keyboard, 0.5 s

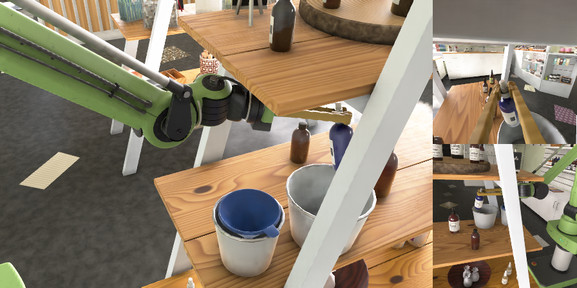R 237 404 679, 99 15 2, 6 -23 -97, 13. Camera 656, -1 57 82, 100 1 0

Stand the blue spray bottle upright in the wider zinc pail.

> a2 f6 s11 i1 e2 j1 x13
